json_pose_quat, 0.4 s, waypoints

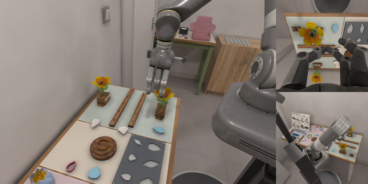R 433 16 212, 1 0 -100, -32 95 0, 0, tips 0 1 170, 30 60 178, 0 20 177, -30 60 178. Camera 138 591 602, 48 -67 -57, -80 -60 5
{"arm": {"position": [0.433, 0.016, 0.212], "rotation": [0.003, -0.165, 0.986, 0.000], "gripper": 0.000, "thumb": [0.000, 0.001, 0.170], "index": [0.030, 0.060, 0.178], "middle": [0.000, 0.020, 0.177], "ring": [-0.030, 0.060, 0.178]}}

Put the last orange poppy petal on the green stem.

{"arm": {"position": [0.412, -0.020, 0.209], "rotation": [0.002, -0.506, 0.863, -0.001], "thumb": [0.000, 0.007, 0.167], "middle": [0.000, 0.009, 0.173]}}
